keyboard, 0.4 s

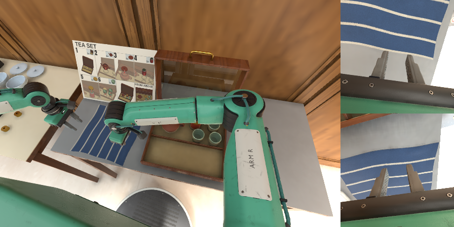R -212 633 266, -15 99 3, -27 -2 -96, 35. L -448 631 335, 16 99 -6, -27 -1 -96, 34. Base. Camera 1507, -2 85 52, 100 2 0

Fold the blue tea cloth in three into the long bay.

R> a6 f43 s10 L> d1 f43 s14
